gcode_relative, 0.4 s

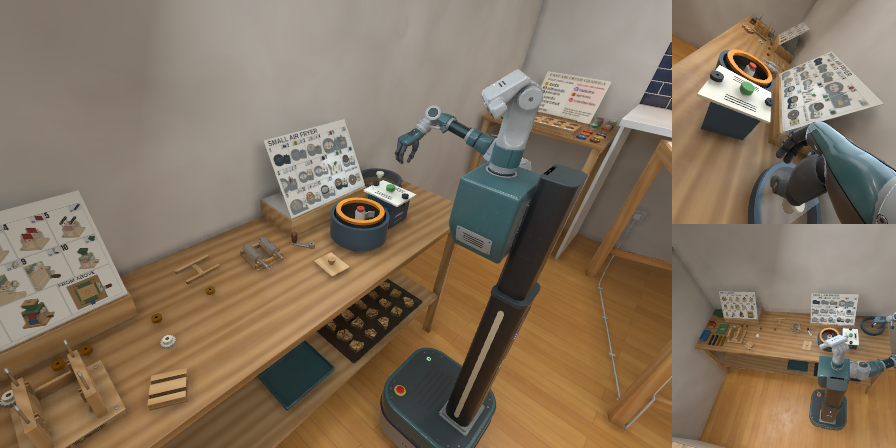R 561 -330 192, 5 9 -99, 34 93 11, 25, tips 15 26 124, 24 67 125, 7 67 126, -10 40 66, -22 39 60. Base. Camera -233 949 815, 57 -61 -55, -71 -70 5

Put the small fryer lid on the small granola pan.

G91 G1 X34.2 Y-6.5 Z2.8 A-0.7 B0.3 C-9.2 S53.3
M100 (thumb) -0.2 -13.2 0.2
M100 (index) 0.0 15.0 0.0
M100 (middle) 0.0 14.9 0.0
